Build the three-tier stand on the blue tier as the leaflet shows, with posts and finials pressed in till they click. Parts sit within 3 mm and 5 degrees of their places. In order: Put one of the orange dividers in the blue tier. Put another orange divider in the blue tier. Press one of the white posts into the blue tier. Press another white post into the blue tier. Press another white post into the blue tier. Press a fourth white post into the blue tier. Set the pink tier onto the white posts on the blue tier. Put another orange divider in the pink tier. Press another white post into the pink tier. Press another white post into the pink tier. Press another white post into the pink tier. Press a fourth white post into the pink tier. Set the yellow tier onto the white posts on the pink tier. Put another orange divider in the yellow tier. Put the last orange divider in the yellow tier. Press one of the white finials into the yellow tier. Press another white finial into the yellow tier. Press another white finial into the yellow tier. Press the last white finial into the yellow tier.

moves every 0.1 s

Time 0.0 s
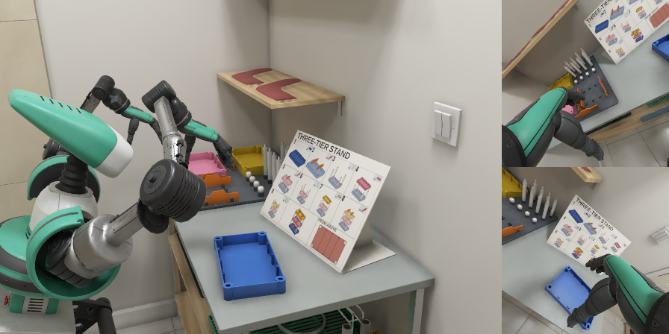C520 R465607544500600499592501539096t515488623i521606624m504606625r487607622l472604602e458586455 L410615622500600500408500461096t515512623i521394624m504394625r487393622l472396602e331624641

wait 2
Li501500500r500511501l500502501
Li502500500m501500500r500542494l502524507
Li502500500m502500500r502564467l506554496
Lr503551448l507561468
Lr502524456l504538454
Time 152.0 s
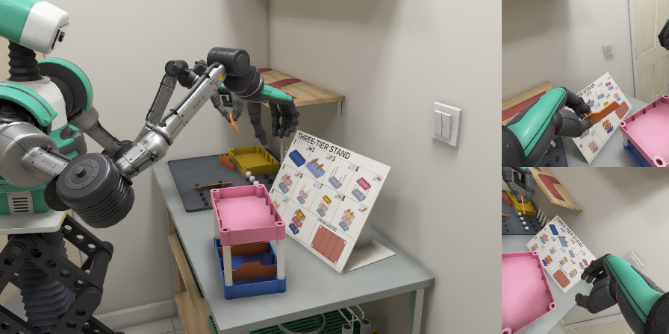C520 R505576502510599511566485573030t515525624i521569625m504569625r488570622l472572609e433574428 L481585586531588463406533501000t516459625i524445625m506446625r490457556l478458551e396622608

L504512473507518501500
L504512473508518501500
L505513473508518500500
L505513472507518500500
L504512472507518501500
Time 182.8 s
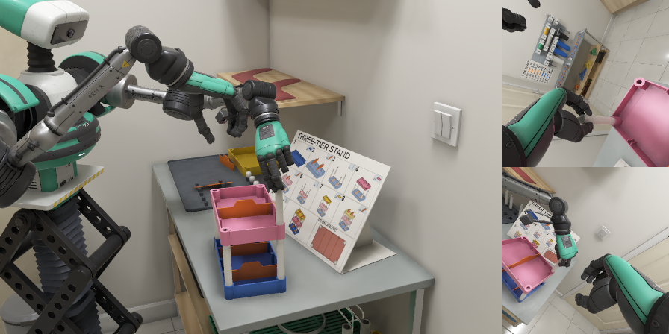C520 R480565470513599507588485546030t515525624i521569625m504569625r488570622l472572609e388569440 L509603503531595497510500600010t515465624i523441625m506441625r490458556l478458551e446573590

L501496501
L500494501
L499493501
hold
hold
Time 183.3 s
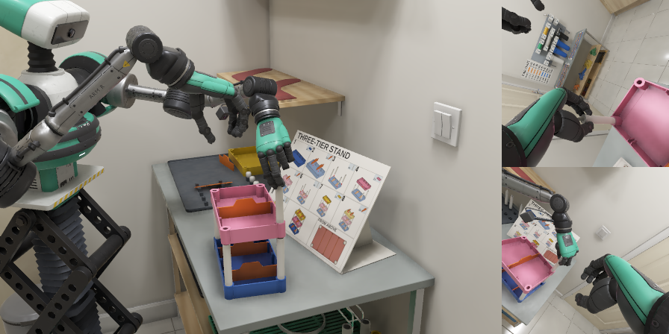C520 R481565470513599507588485546030t515525624i521569625m504569625r488570622l472572609e388569441 L509601503531595497510500600010t516465624i523440625m506441625r490458556l478458551e446572590

hold
L500499500t501482493r499499500
hold
hold
hold
L500503500t500491497i499505498m500505498
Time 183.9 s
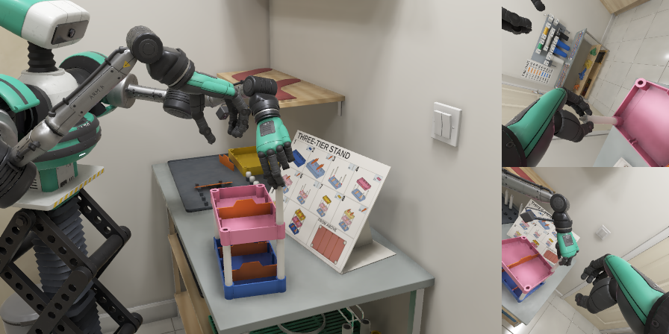C520 R481565470513599507588485546030t515525624i521569625m504569625r488570622l472572609e388569441 L509601503531595497510500600010t515465624i523440625m506440625r490457556l478458551e446572589

L500505500t500500501i500501500m500501500
L500505501t500501500i500499500m500499500
L500505501t500501500i500498500m500498500
Lt501501499i500497500m500497500
Lt501502500i500497500m500497500
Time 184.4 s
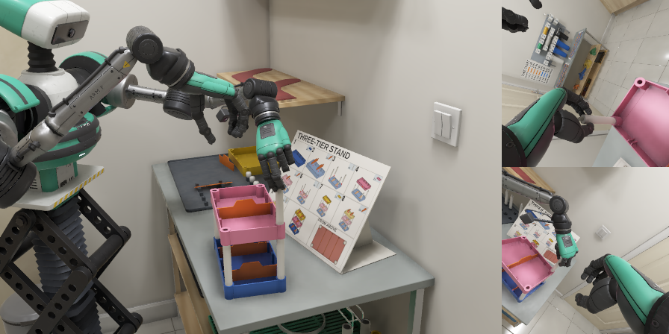C520 R481565470513599507588485546030t515525624i521569625m504569625r488570622l472572609e388569441 L509603503531595497510500600015t515468624i524438625m506438625r490457556l478458551e446573590

Lt500509500i500491500m500491500r500502503l500501503
Lr501503504
L499499500m500495500r500502506l501502506
L499496500l500501503
L498491501r500500503l500500503
